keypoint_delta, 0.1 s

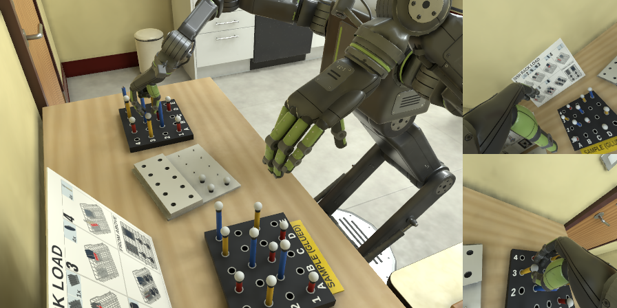R -248 561 935, 1 100 0, -99 1 13, 17, tips 15 30 124, 24 62 126, 6 62 125, -10 40 66, -22 39 59. L 110 318 419, 0 100 0, 93 0 38, 96, tips 15 12 123, 21 -106 124, 4 -106 125, -13 -107 122, -28 -104 102. Base. Camera 678, 0 61 79, 100 0 0

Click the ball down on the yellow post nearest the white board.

R500500500492499501508499499t500503500i500494500m500495500r500500500l500500500 L500500500 B500500500
